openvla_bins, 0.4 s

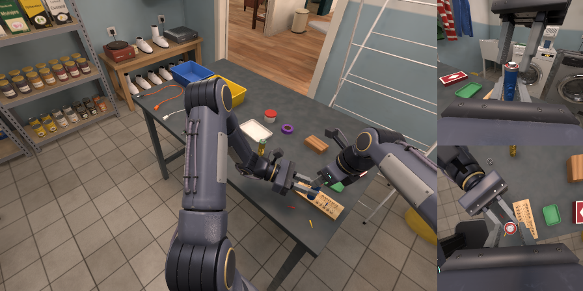R 306 105 663, -17 48 86, 84 -39 38, 40. L 300 136 699, 91 36 -19, -39 66 -64, 25. Camera 1513, 0 -70 -71

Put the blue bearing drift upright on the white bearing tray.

136 121 86 128 128 128 111 128 127 127 128 128 128 32
